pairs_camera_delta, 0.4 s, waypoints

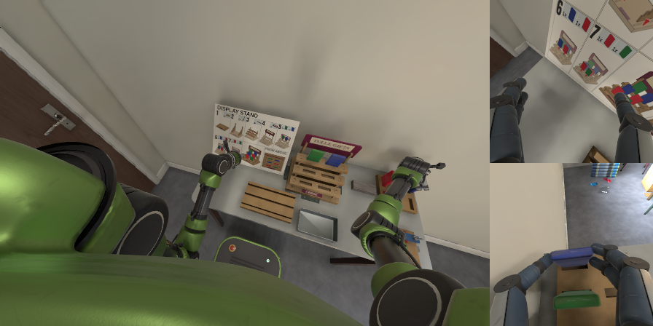R 832 83 773, 70 54 46, -31 81 -49, 53, tips 0 -35 145, 12 36 147, -12 34 146. L -79 -21 827, -17 -4 98, 95 -26 15, 126, tips 0 75 145, 12 -74 147, -12 -74 147. Base. Camera 808, 0 -52 -86

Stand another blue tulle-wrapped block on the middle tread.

R: position x=-20 y=-41 z=-68 rotation rx=+0.3 ry=+0.0 rz=-0.5 grip=-15 thumb thumb_x=+0 thumb_y=+10 thumb_z=-2 index index_x=+0 index_y=-10 index_z=-1 middle middle_x=+0 middle_y=-8 middle_z=-1 | L: position x=-1 y=+0 z=+0 rotation rx=-0.2 ry=+0.0 rz=-0.1 | base forward=+0 left=+0 turn_left=+0.0
